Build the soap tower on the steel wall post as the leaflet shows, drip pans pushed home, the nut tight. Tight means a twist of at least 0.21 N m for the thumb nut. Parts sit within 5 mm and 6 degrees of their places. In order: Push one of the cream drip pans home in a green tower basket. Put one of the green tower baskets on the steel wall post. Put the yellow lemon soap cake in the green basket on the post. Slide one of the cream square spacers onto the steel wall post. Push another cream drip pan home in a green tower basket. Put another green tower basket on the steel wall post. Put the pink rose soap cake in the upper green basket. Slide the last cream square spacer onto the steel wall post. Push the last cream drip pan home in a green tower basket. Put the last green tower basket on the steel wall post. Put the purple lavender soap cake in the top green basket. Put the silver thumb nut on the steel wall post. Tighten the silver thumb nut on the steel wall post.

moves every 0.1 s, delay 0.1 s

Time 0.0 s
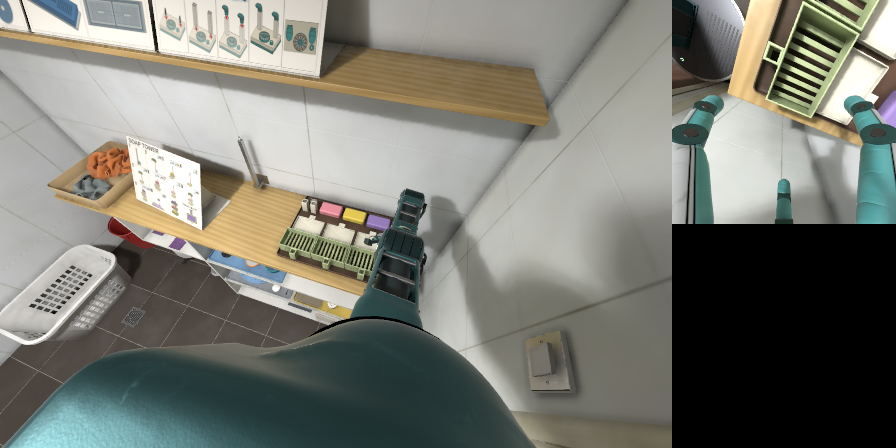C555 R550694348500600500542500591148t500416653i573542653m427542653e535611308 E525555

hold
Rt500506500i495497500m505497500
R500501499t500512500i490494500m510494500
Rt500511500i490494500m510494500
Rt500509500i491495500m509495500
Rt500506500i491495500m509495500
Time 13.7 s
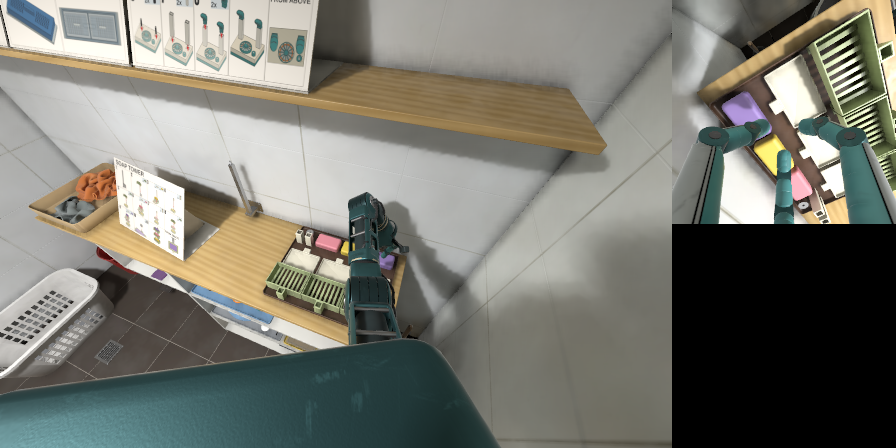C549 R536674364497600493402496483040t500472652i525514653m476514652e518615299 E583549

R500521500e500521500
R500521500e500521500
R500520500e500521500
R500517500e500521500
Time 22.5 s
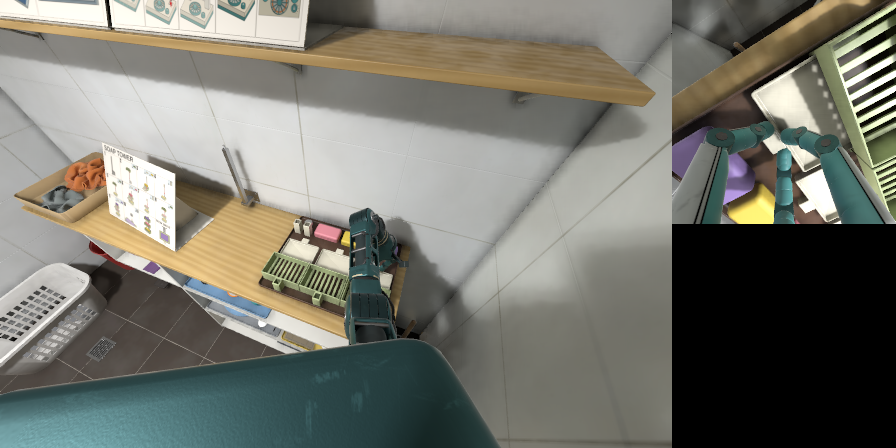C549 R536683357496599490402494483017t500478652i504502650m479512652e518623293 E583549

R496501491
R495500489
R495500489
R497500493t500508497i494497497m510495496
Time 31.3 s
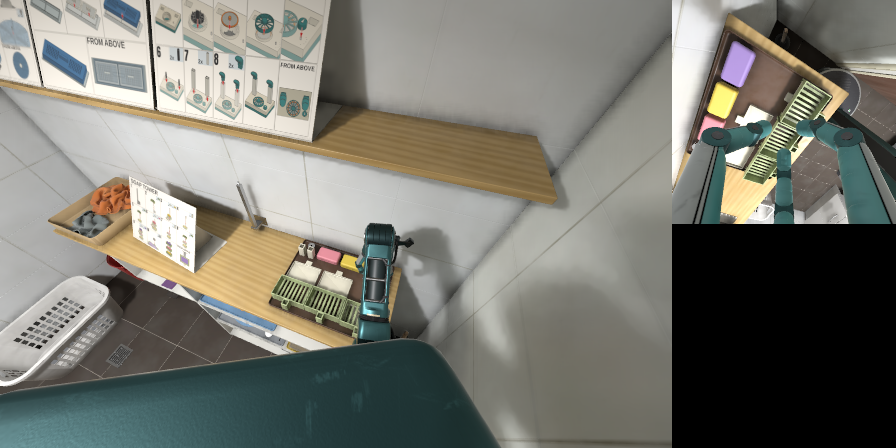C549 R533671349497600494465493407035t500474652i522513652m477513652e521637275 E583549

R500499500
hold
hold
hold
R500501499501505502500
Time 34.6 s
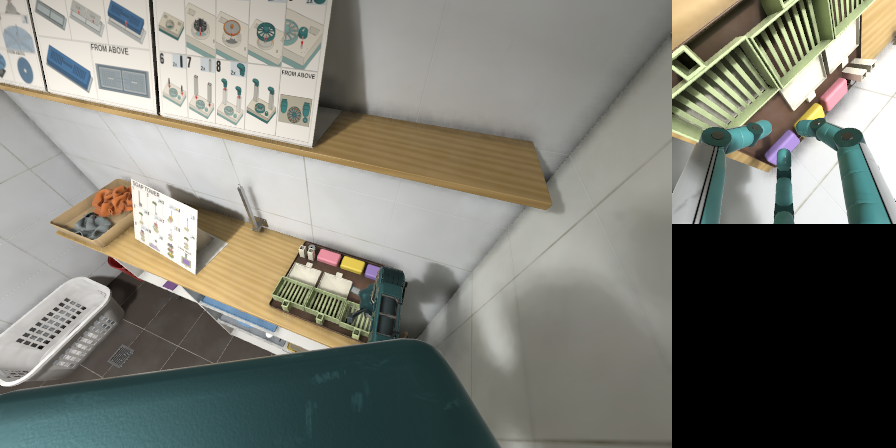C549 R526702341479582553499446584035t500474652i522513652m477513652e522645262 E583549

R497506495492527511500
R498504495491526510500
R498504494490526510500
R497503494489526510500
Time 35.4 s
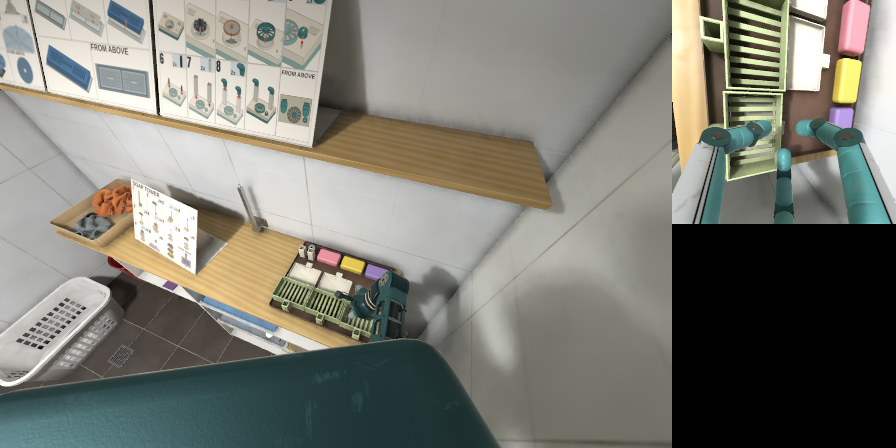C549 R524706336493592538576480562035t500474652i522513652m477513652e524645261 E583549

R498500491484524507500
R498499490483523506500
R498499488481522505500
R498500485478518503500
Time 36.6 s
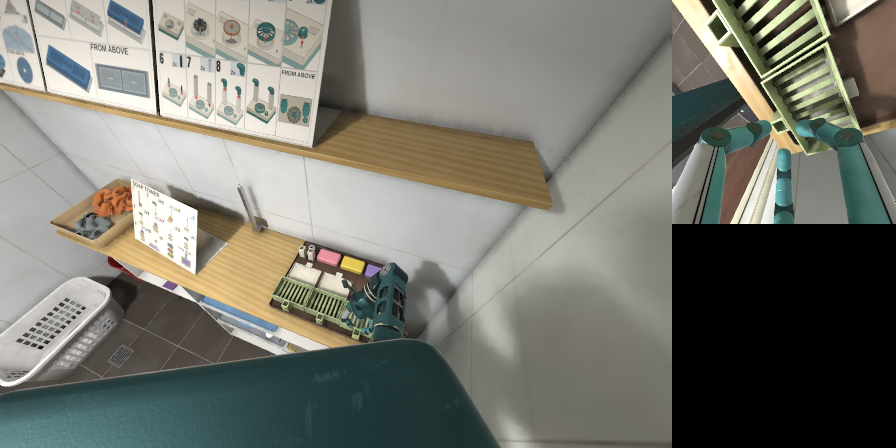C549 R522711320491597479598512515035t500474652i522513652m477513652e527638274 E583549

hold
R500501501
R500503500
R500506499
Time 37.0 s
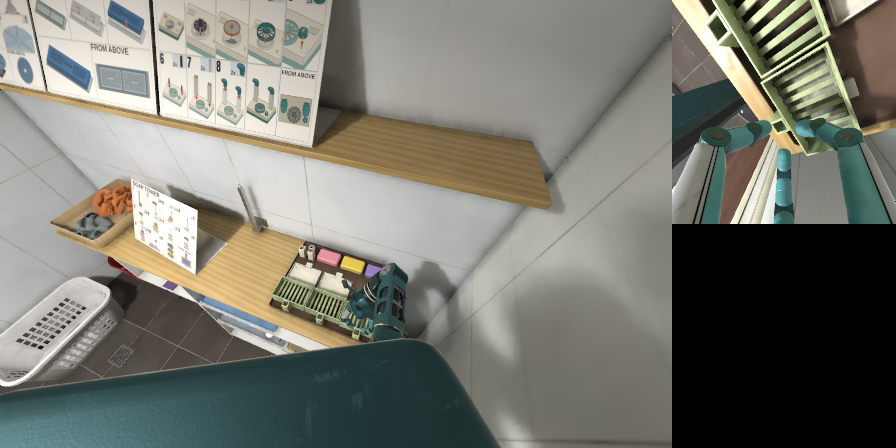C549 R522711320491597479598512515035t500474652i522513652m477513652e527638274 E583549

R499512498
R499516498
R499517499
R500515500
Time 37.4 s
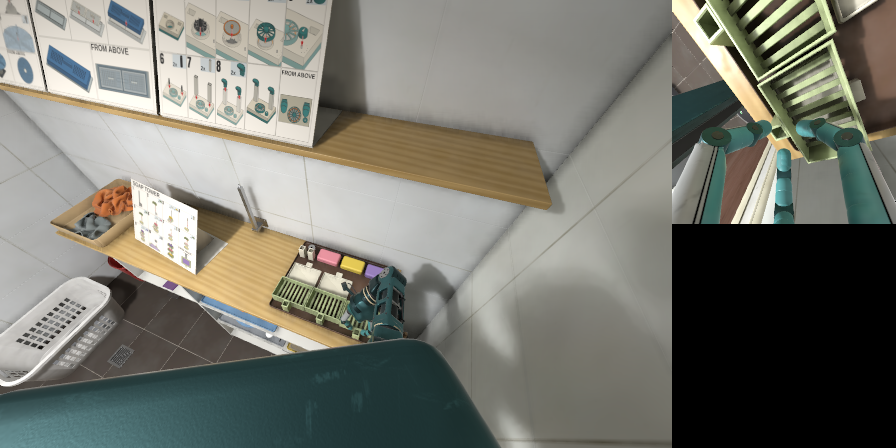C549 R521716320491597479598512515035t500474652i522513652m477513652e527637276 E583549

R500511500
R500507500
hold
R500501500
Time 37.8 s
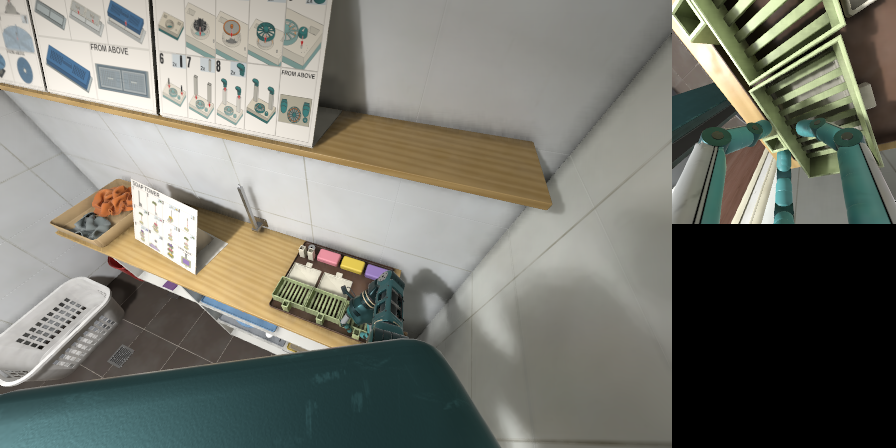C549 R521721320491597479598512515035t500474652i522513652m477513652e528635278 E583549

hold
Rt500504500i496498500m504498500
hold
Rt500504500i496498500m504498500
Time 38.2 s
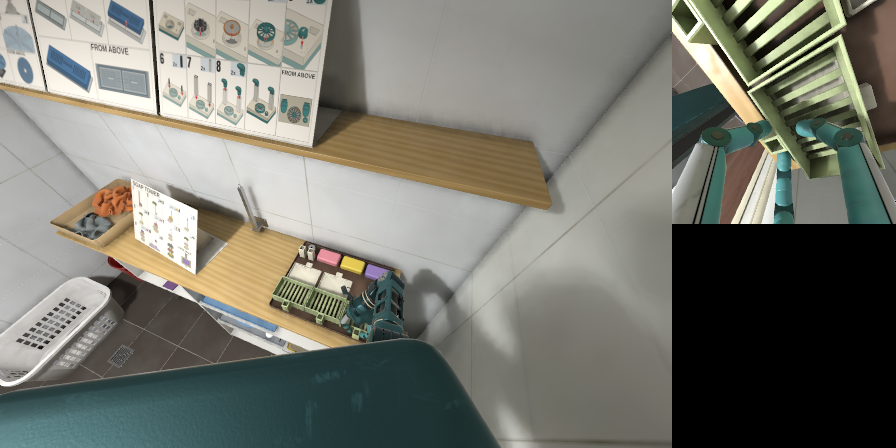C549 R521721320491598480598512515033t500475652i522512652m478513652e528635279 E583549

Rt500504500i496498500m504498500
Rt500499500i496498500m500500499
Rt500499500i496498500
Ri496498500
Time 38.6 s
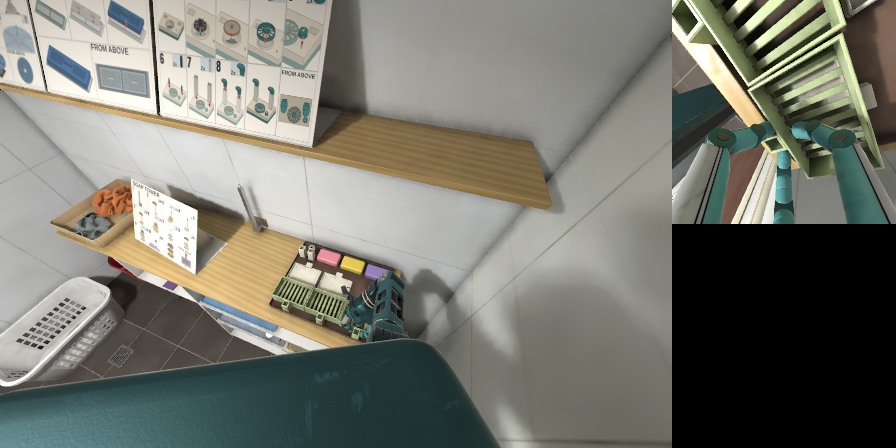C549 R521721320491598480598512515026t500478653i517510652m480512653e528635279 E583549

Ri496498500
Ri496498500m499500501
Ri496498500
Ri496497500
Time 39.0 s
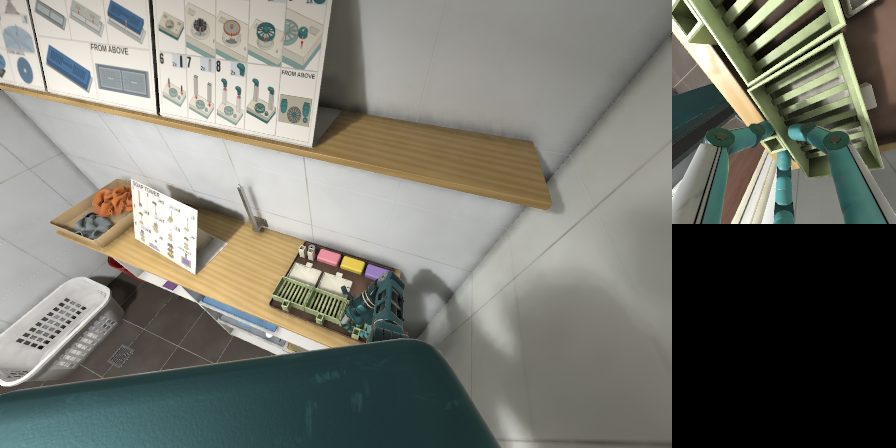C549 R521721320491598480598512515024t500477653i512507652m479512652e528635279 E583549

Ri496497500
Ri495497500
Ri495497500
Rt500504498i495497496m506496497
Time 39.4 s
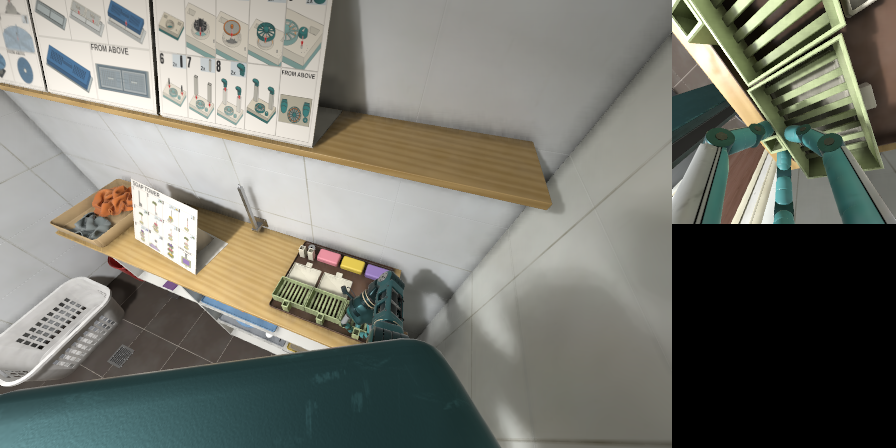C549 R521721320491598480598512515021t500477653i509505653m479512653e528635279 E583549

Rt500510496i488493491m514492494
Rt500511495i487493490m514492493
Rt500512495i485491489m515491492
Rt500514494i483490488m518490491
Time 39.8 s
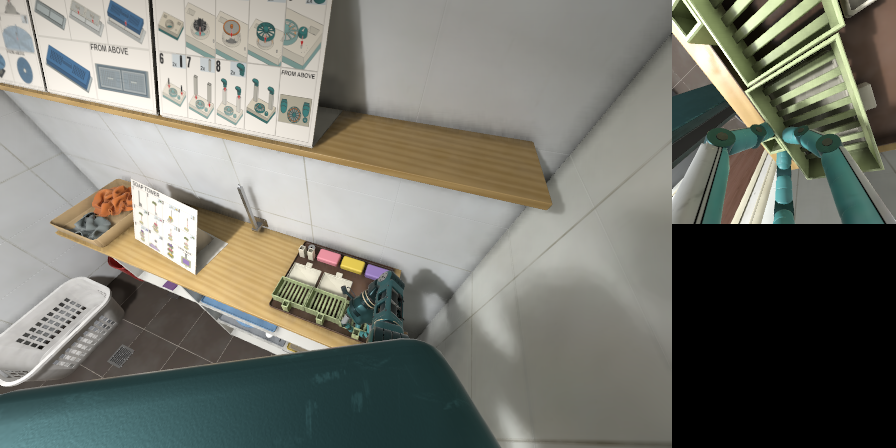C549 R521721320491598480598512515016t500479651i506503651m481511652e528635279 E583549

R500498500502501499500t500515493i482490487m519489489
R500495499505501498500
R499493498508500497500
R499489498508500497500m519489490
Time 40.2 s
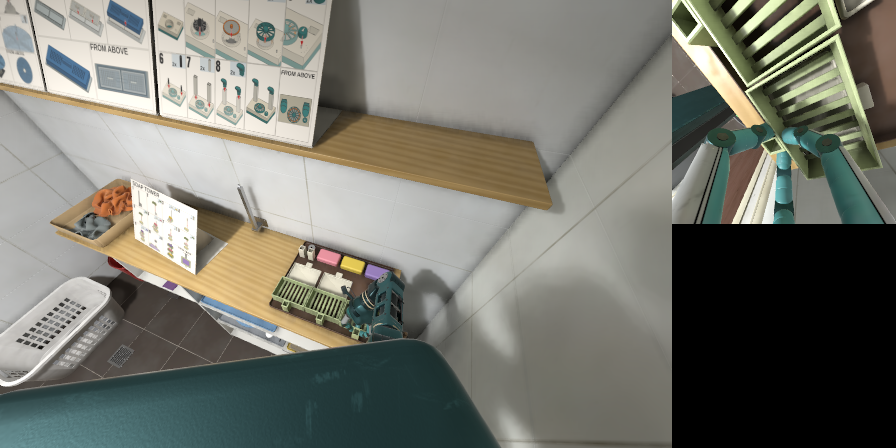C549 R521721320493598483598510514015t500480651i505503651m482511651e527637274 E583549

R499485499507500497500
R500481499505500498500t500516492m520489488
R500478500503500499500t500518491i482489486m523487486
R500480500t500521489i480488484m526485484
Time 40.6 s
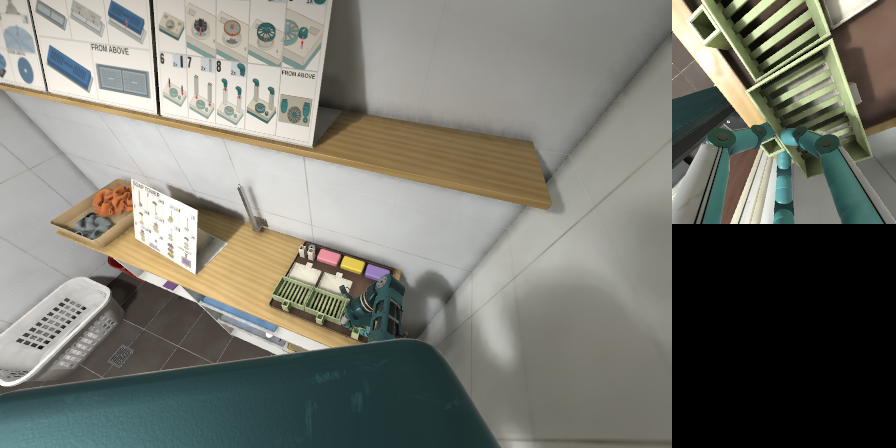C549 R521716320496600492599505515013t500480651i504502650m482510651e524643264 E583549

R500487500t500522489i479487483m526485483
R500493500t500522488
hold
hold
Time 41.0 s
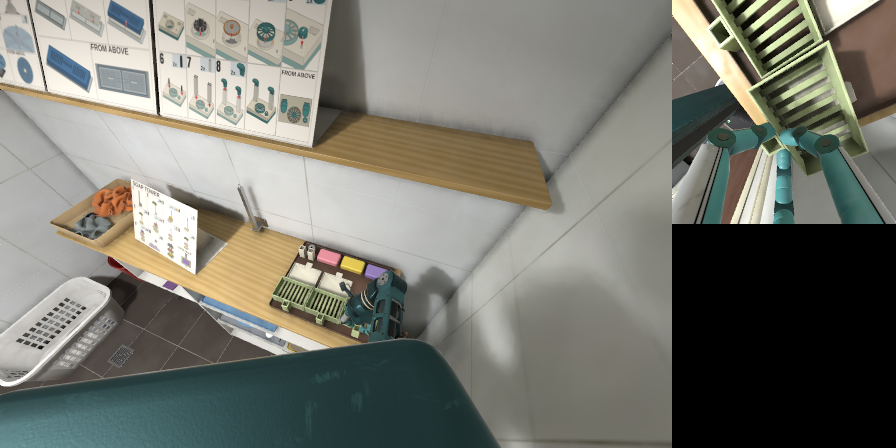C549 R521709320497600494599504515013t500480651i504502650m482510651e523644262 E583549

hold
R503499502501500499500
R507499505503499499500
R514498512506498499500i480488484m526484483
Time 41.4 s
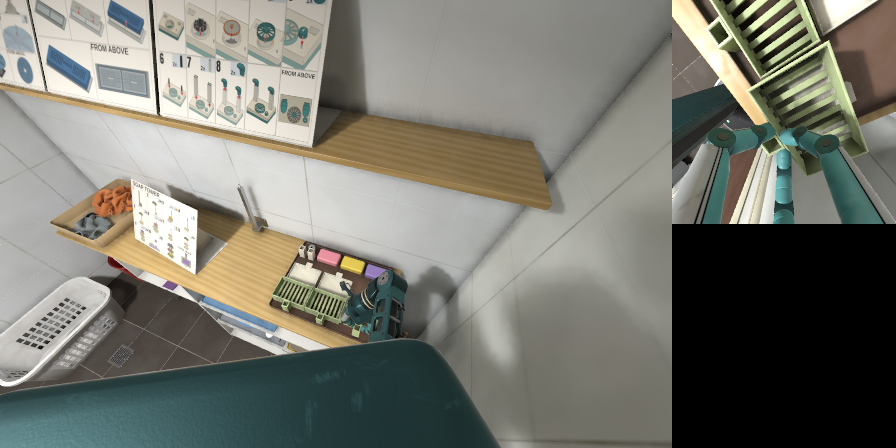C549 R522708320497600495599503515013t500480651i504502650m482510651e524644263 E583549

R522497519508495498500
R530496529510490497500
R534496536510485497500
R534493539508479498500
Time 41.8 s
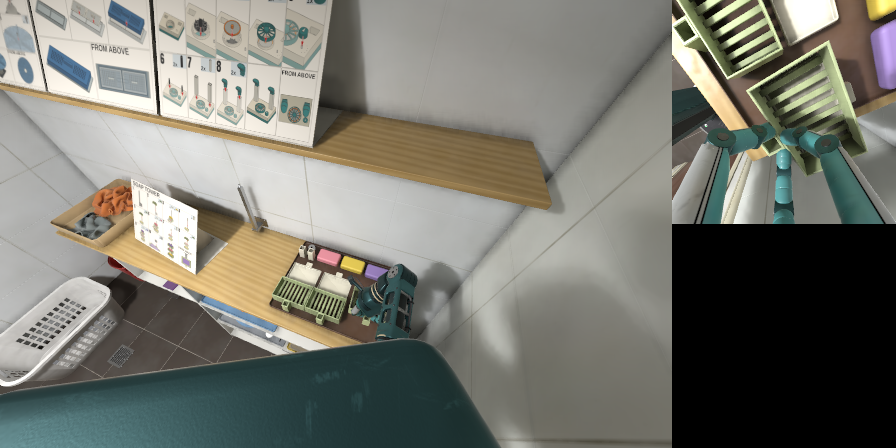C549 R532707330500600507597498526013t500480651i504502650m482510651e527642267 E583549

R531490538506475498500
R524488531504476499500i481488485m526484483
R518488523502479499500
R512490514501486499500
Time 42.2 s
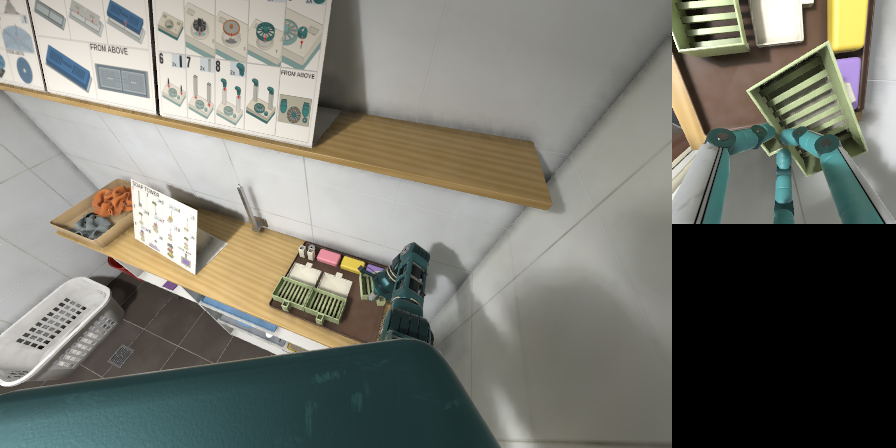C549 R544703345498599514583494556013t500480651i504502650m482510651e536627285 E583549

R506493507501492500500
R502497502500496500500
Rt500522488i481488486m526484483
R500500500i481488486m526484482
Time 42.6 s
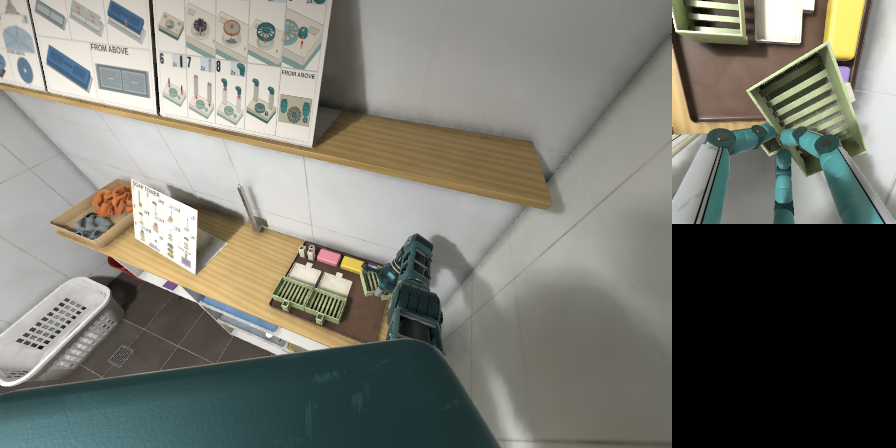C549 R547701348497599515576493565013t500480651i504502650m482510651e540617294 E583549

hold
Ri481488485m526483482
R500500500i482488485m526483482
R500505500i482488485m526483482e499508498
R500513500i482488486m526483482e499517498
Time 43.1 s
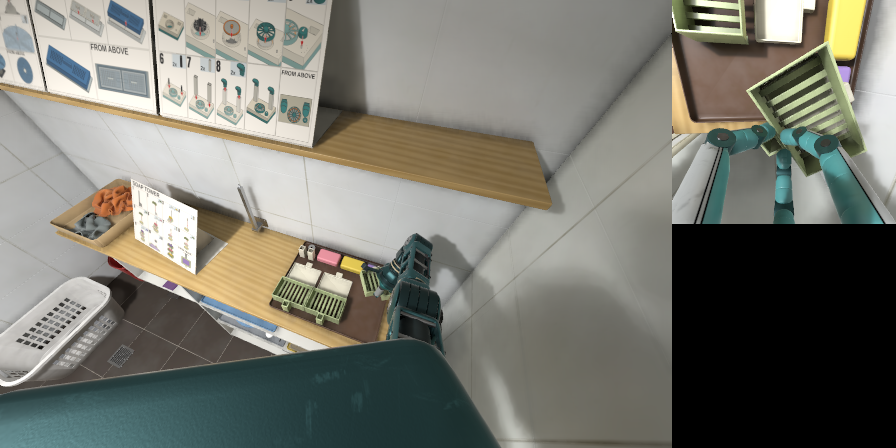C549 R547701348497599514576493565013t500480651i504502650m482510651e540616295 E583549

R500520500i482488486m526483482e500523498
R500520501i482488486m526483482e500522499
R500516500t500523487i482488486m526483482e500518499
R500509500i482488486m526483482e500509499
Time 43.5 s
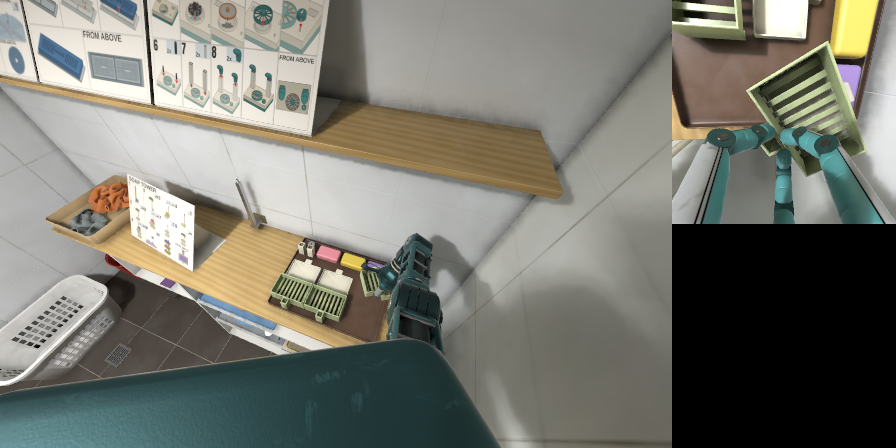C549 R546701348497599515576493565013t500480651i504502650m482510651e540616294 E583549

Ri482488486m526483482e500502500
Ri483488487m526483482
Ri483488487m526483482
Ri483488487m526483482
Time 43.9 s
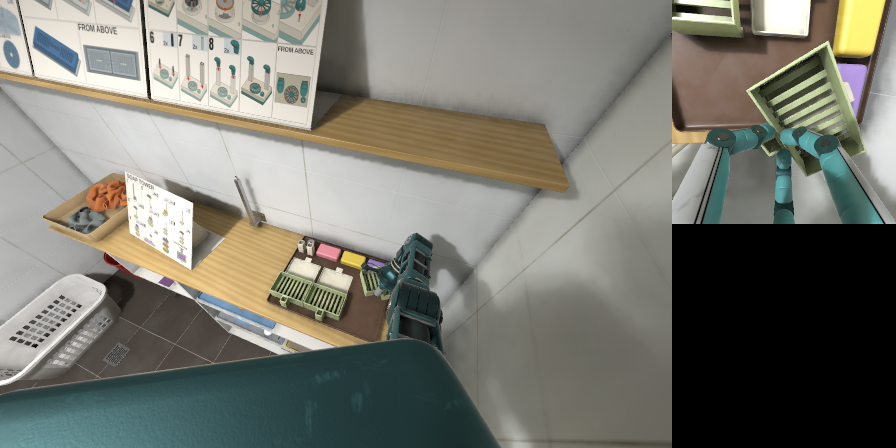C549 R546701348497599515576493565013t500480651i504502650m482510651e540616294 E583549

Ri483488487m526483482
R500499500501496500500i483488487m526483482
R500497501502491500500i483488487m526483482
R499495501503483499500i483488487m526483482
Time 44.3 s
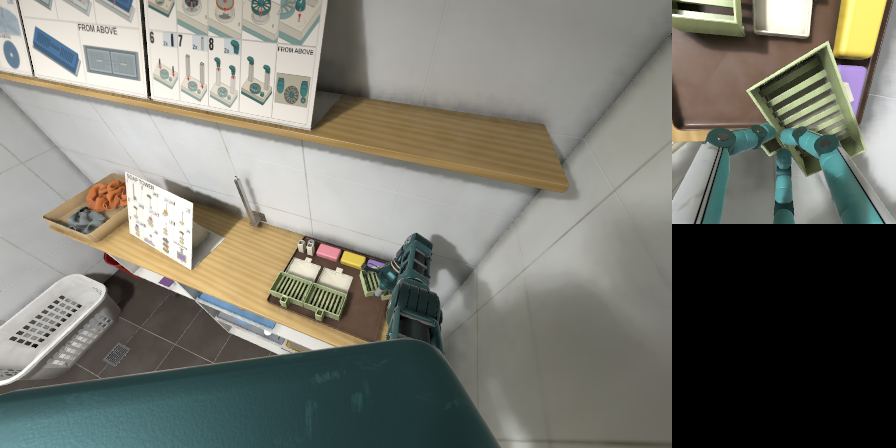C549 R546701348496599515573492568013t500480651i504502650m482510651e540616294 E583549

R498493502503477499500i483488487m526482482
R497494502503473499500i483488487m526482482
R498495502503471499500i483489488m526482482
R498497500503471498500i483489488m526482482
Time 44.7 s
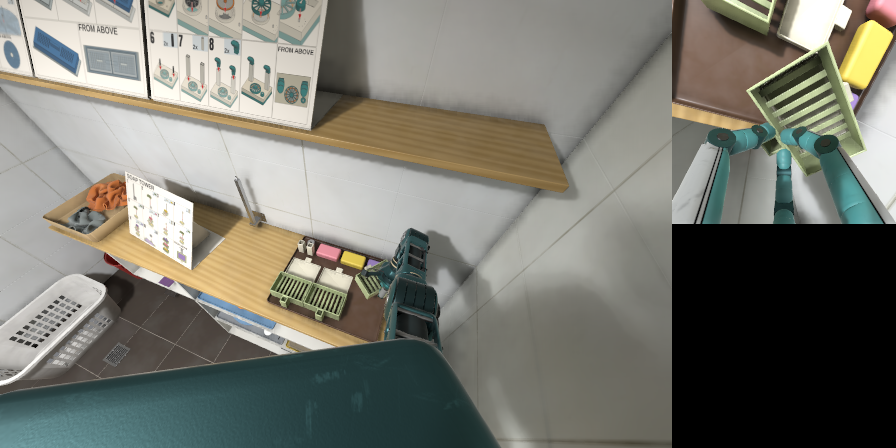C549 R546698349493598518551488585013t500480651i504502650m482510651e538615296 E583549

R498497500502472498500i483489488m526482482
R497498498501471498500i483488488m526482482
R497498498500471498500i483488488m526482482
R496499496499471498500i484488487m526482481
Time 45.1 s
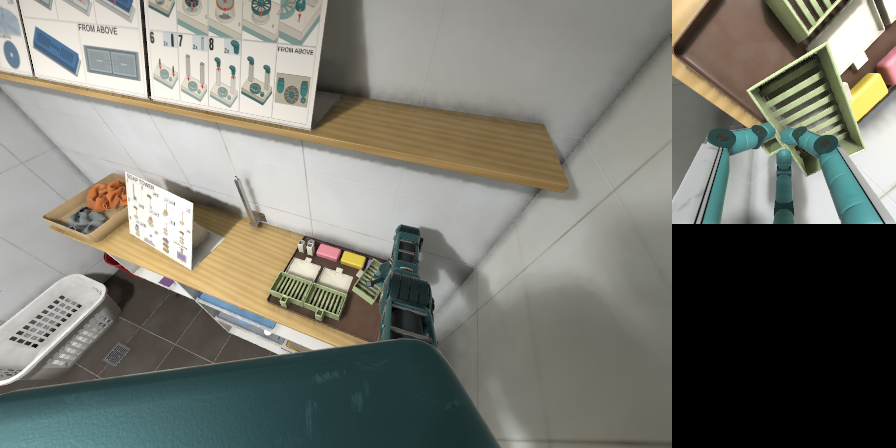C549 R545697349487598517511485598013t500480651i504502651m482510651e536613298 E583549

R496498496499471499500i484488487m526482482
R497498495499472499500i484488487m526482482
R497497496498472499500i484489488m526482482
R496496495498471499500i484489488m526482482
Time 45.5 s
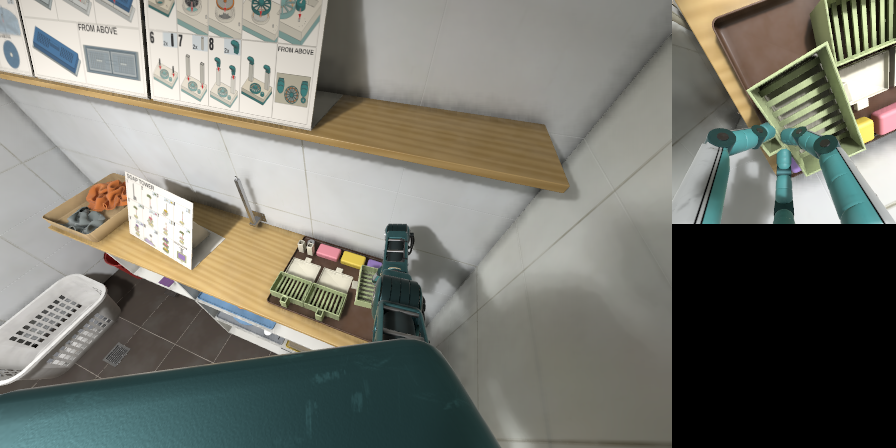C549 R543697347483598508464487592013t500480651i504502651m482510651e532615298 E583549

R496495495498471499500i484489488m526482482
R496495495498471500500i484489488m526482482
R496494495498471500500i484489488m526482482
R495492493498471500500i484489488m526482482
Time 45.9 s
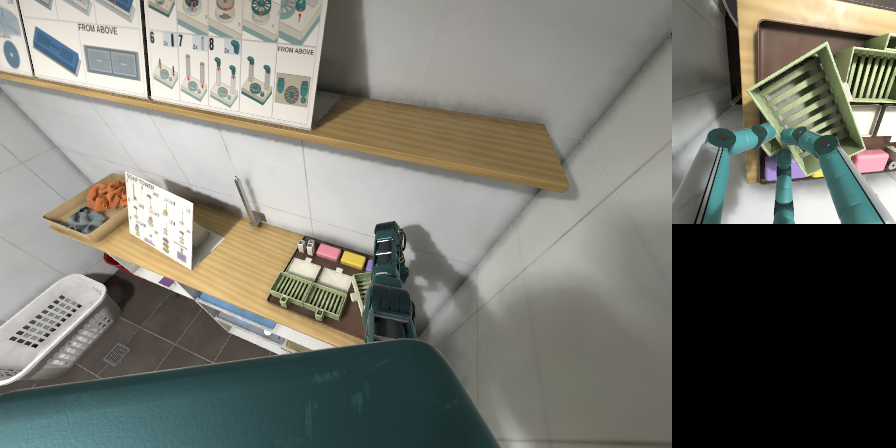C549 R542695345483598498429489569013t500480651i504502651m482510651e528619296 E583549

R494490492498471499500i484489488m526482482
R493488491499471499500t500523486i484489488m526482481
R493486489500471500500i485489488m526482481
R492483486500471500500i485489488m526482481
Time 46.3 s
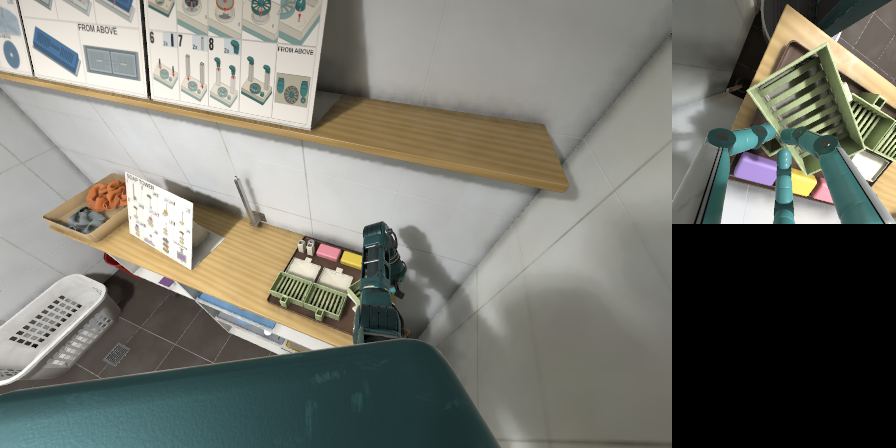C549 R539690341487599489406491534013t500480651i504502651m482510651e523627289 E583549

R491480483499472500500i485489488m526481481
R491479482499475500500i485489488m526481481
R492480483500479500500i485489489m526481482
R494485488500485500500i485489489m526481481
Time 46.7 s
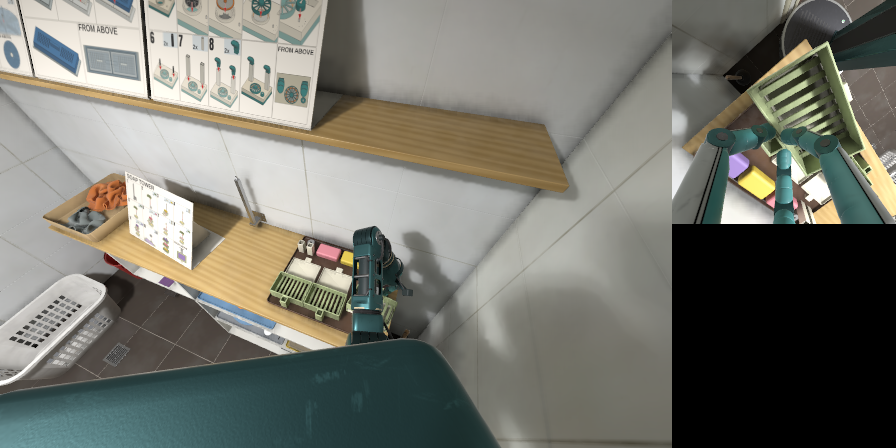C549 R536682334493599485400492496013t500480651i504502651m482510651e518636279 E583549

R497491493500491500500i485489489m526481481
R499496497i485489489m526481481
Ri485489489m526481481
Ri485489489m526481481
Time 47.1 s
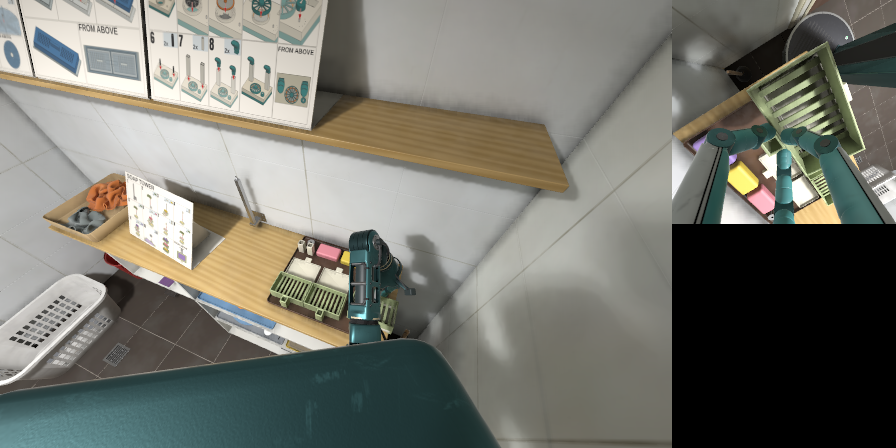C549 R535678331494599484402492484013t500480651i504502651m482510651e517639274 E583549

R500499500i485489489m526481481
Ri485489489m526481481
Ri485489489m526481481 B500500494
Ri485489489m526481481 B500500482
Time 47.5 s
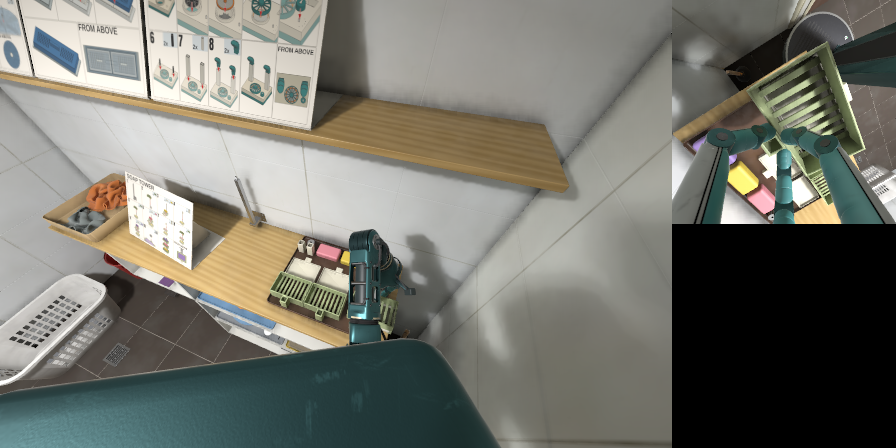C549 R535678331494599484402492484013t500480651i504502651m482510651e517639274 E583549

Ri485489489m526481481 B500500466
R501500499i486489489m526481481 B500500451
R502500499i486489490m526481481 B500500440
Ri486489490m526481481 B500500432
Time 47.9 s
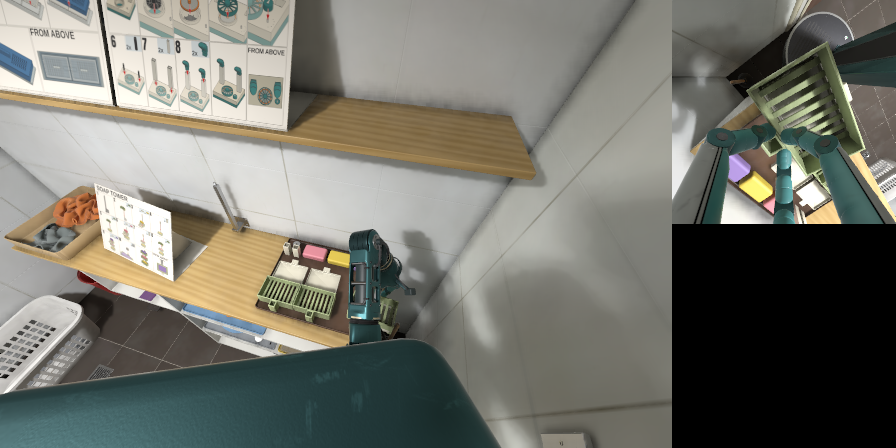C549 R535678331494599484402492484013t500480651i504502651m482510651e516639274 E583549

Ri486489490m526481481 B500500427
Rt500524487i486489490m526481481 B500500425
Ri486489490m526481481 B500500429
Ri486489489m526481480 B500500435
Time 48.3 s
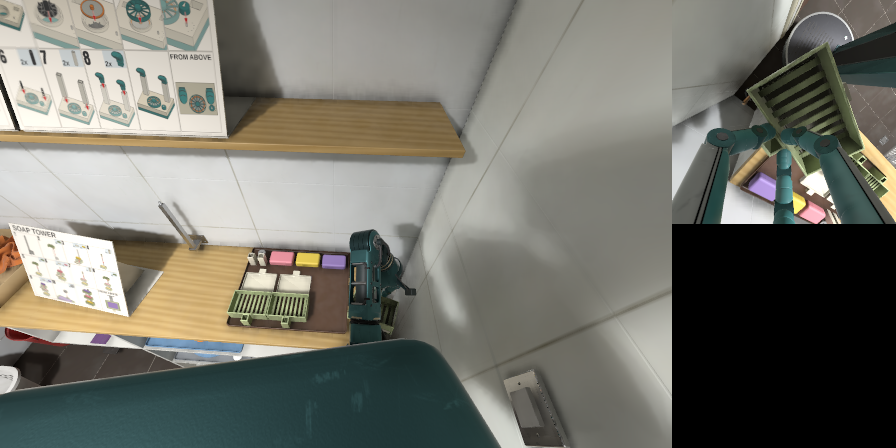C549 R535678331494599484402492485013t500481651i504502651m482510651e516639275 E583549

Ri486489489m526481480 B500500444
Rt500524486i486489489m526481480 B500500456
Ri486489490m526481481 B500500470
Ri486489490m526481481 B500500486
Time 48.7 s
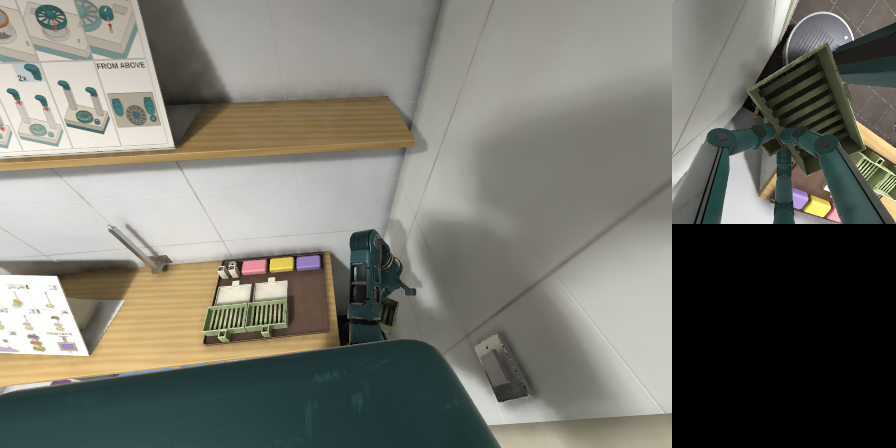C549 R535678331494599484402492485013t500480651i504502651m482510651e517639274 E583549

R498500500i486489490m526481481 B497500497
Ri486489489m526481480 B490500502
Ri486489489m526481480 B481500501
Ri486489489m526481480 B472500501
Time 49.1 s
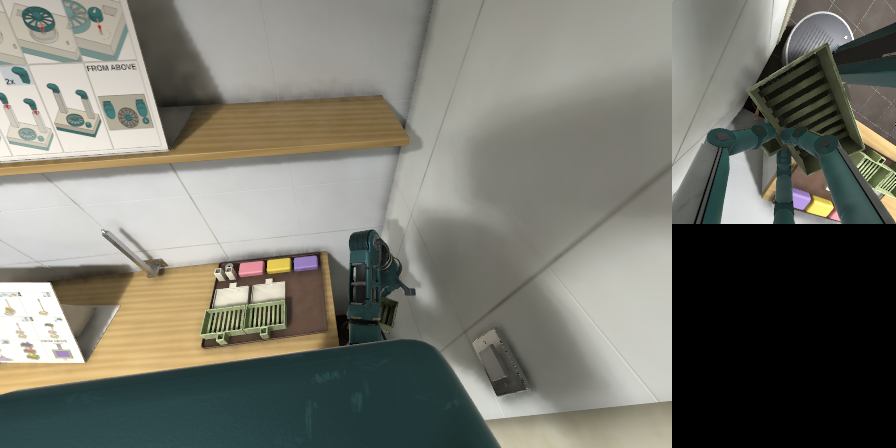C549 R534679331494599484402491484013t500480651i504502651m482510651e516639274 E583549

Ri486489490m526480481 B463500500
Ri486489490m526480481 B455500500
Ri486489490m526480481 B449500500
R499499500i486489489m526480480 B443500501
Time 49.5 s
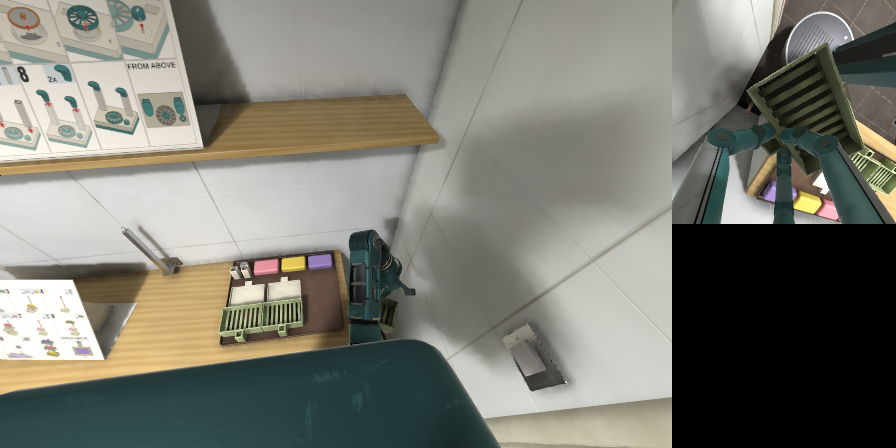C549 R534679331494599484402492484013t500480651i504502651m482510651e516639274 E583549

Ri486489489m526480480 B438500501
Ri486489489m526480480 B434500500
Ri486489490m526480481 B431500500
Ri486489490m526480481 B428500500
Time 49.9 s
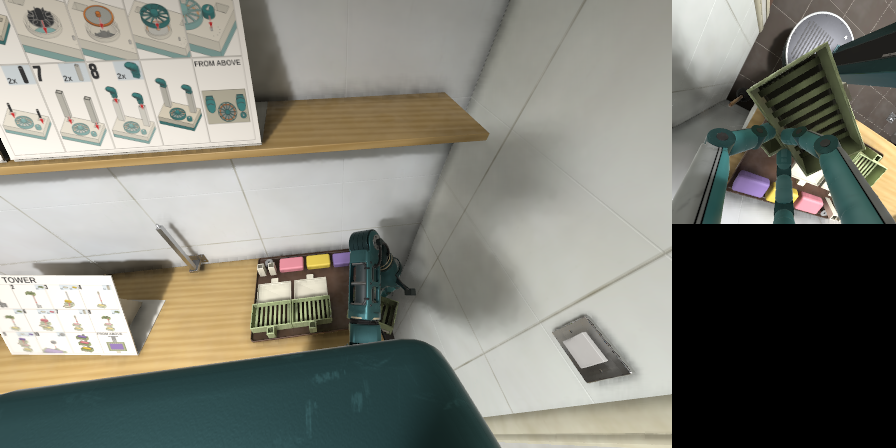C549 R534679331494599484402492484013t500480651i504502651m482510651e520639274 E583549

Ri486489490m526480481 B427500500
Ri486489489m526480480 B428500500
Ri486489489m526480480 B430500501
Ri486489490m526480481 B433500501
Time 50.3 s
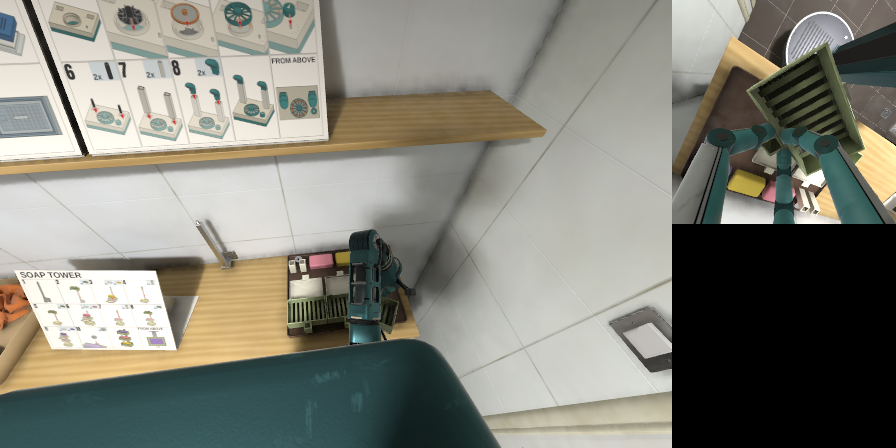C549 R535678331494599484402492484013t500480651i504502651m482510651e521639275 E583549

Ri486489490m526480481 B436500500
Ri486489490m526480481 B440500500
Ri486489490m526480481 B446500500
Ri486489490m526480481 B453500500
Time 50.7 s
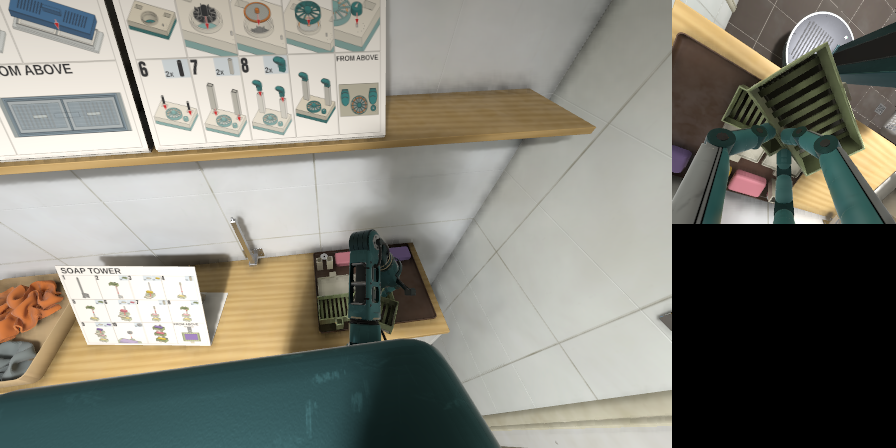C549 R535678331495599484402492484013t500480651i504502651m482510651e521639274 E583549

Ri486489490m526480481 B460500500
Ri486489489m526480480 B468500500
Ri486489489m526480480 B477500500
Ri486489490m526480481 B485500500
